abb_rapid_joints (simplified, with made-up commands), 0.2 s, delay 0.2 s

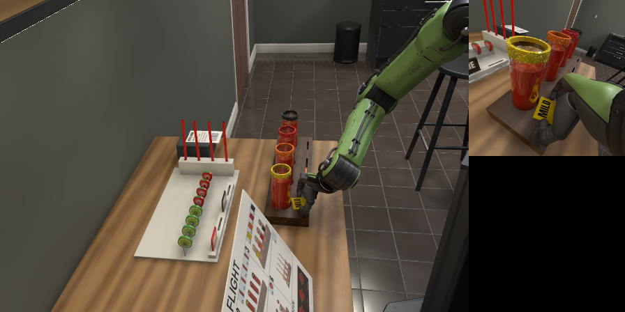R joints -24 35 104 -104 157, 224 -465 867, 20 -26 -94, -79 -61 0, 28, tips 17 17 107, 17 76 108, 6 44 66, -10 41 59. Torso joints 850. Base. Camera 1046 -23 1644, -65 -53 -55, -60 80 -6
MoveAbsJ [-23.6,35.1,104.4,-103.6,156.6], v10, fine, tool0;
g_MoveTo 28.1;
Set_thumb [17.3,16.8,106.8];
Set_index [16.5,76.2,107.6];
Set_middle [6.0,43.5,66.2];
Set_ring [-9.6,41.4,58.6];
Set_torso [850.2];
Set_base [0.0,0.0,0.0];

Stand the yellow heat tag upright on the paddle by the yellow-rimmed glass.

MoveAbsJ [-24.7,36.0,105.6,-103.1,155.7], v30, fine, tool0;
g_MoveTo 13.4;
Set_thumb [16.3,21.5,105.9];
Set_index [17.1,70.0,106.6];
Set_middle [6.0,43.5,64.4];
Set_ring [-9.6,41.8,57.1];
